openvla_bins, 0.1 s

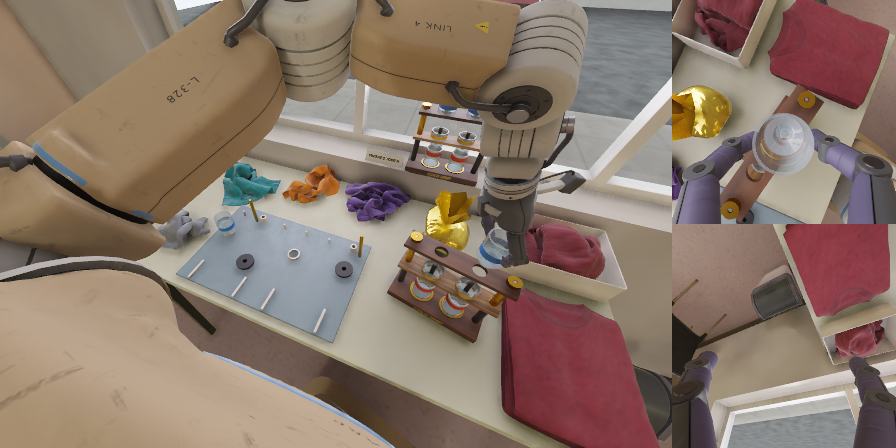R 603 155 202, 32 41 85, -63 -58 52, 126, tips 0 -74 146, 0 74 147. L 283 39 443, 35 62 71, 4 74 -67, 43, tips 0 30 145, 0 -30 146. Base. Head 36 48. Camera 626, 0 -67 -74

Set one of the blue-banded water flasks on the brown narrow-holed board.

128 128 128 128 128 128 255 128 128 128 128 128 128 128 132 132 128 128 128 57 128 128 128 128 128 128 128 128 128 128 128
